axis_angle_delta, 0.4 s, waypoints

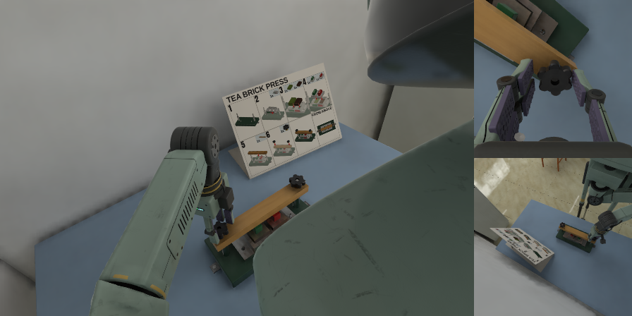R 489 148 153, 0 0 -100, -68 73 0, 48. Base. Camera 130 206 665, 71 -26 -65, -43 -89 -12

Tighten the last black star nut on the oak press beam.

position: 0.0 0.0 0.0; rotation: 0.05 0.03 -1.00 4.5; gripper: 3.1
base: 0.0 0.0 0.0
